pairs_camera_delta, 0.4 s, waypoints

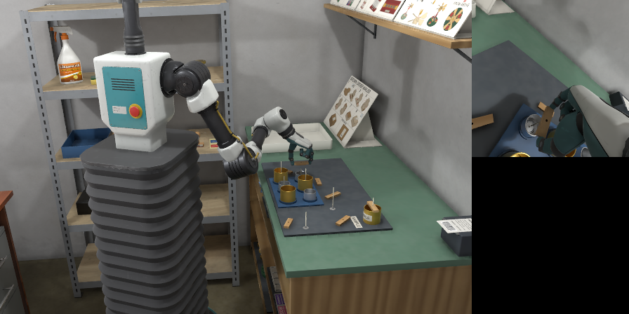R 266 20 1946, 3 93 37, 100 -6 6, 36, tips 15 12 124, 15 80 125, 6 45 65, -10 42 58, -21 41 53. Base. Camera 850, -3 -93 -37

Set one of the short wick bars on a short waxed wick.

position x=+2 y=+22 z=+11 rotation rx=-0.4 ry=+0.2 rz=-0.3 grip=-15 thumb thumb_x=+0 thumb_y=+7 thumb_z=-1 index index_x=+0 index_y=-7 index_z=-1 middle middle_x=+0 middle_y=+0 middle_z=+0 ring ring_x=+0 ring_y=+0 ring_z=+0 little little_x=+0 little_y=+0 little_z=+1 | base forward=+0 left=+0 turn_left=+0.0
